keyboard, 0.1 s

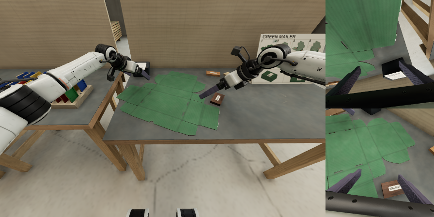R 246 327 463, -34 82 46, 81 0 59, 122. L -151 326 632, 28 70 65, -92 0 40, 128. Base. Head 0 44. Camera 1180, 0 70 72, 100 0 0

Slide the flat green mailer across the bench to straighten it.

R> f8 x32 L> f8 x36
